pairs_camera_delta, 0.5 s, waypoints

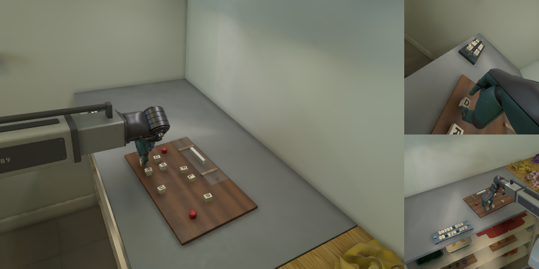R -209 78 974, -7 84 54, -46 -50 73, 14, tips 15 24 121, 15 71 123, 7 36 86, -8 32 78, -18 32 70. Base. Camera 654, 6 -84 -54

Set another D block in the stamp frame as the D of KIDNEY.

position x=+0 y=+9 z=+5 rotation rx=+0.1 ry=-0.4 rz=-0.3 grip=-1 thumb thumb_x=+0 thumb_y=+0 thumb_z=+0 index index_x=+0 index_y=+0 index_z=+0 middle middle_x=+0 middle_y=+0 middle_z=+0 ring ring_x=+0 ring_y=-1 ring_z=-1 little little_x=+0 little_y=+0 little_z=+0 | base forward=+0 left=+0 turn_left=+0.0
